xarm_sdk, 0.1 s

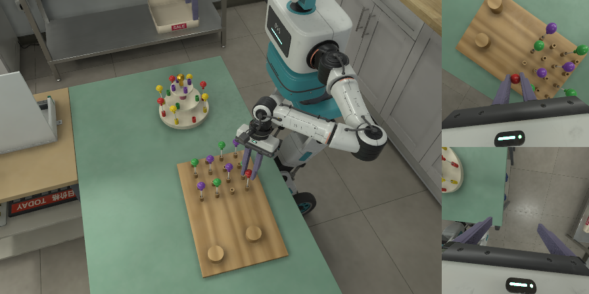R 370 -420 232, 0 0 -100, 0 -100 0, 128. L 386 406 109, 20 18 -96, 66 -75 0, 25. Base. Camera 676 1048 1148, -18 -59 -79, -96 29 0
right.set_servo_cartesian([370.2, -420.0, 231.6, -180.0, 0.0, 0.0])
right.set_gripper_position(850)
left.set_servo_cartesian([385.7, 405.8, 109.2, -179.8, -15.3, 41.2])
left.set_gripper_position(167)
base.move(0.0, 0.0, 0.0)

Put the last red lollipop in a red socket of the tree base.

right.set_servo_cartesian([370.1, -420.2, 231.8, -180.0, 0.0, 0.0])
left.set_servo_cartesian([385.7, 405.8, 133.2, -179.7, -15.2, 41.2])
left.set_gripper_position(126)
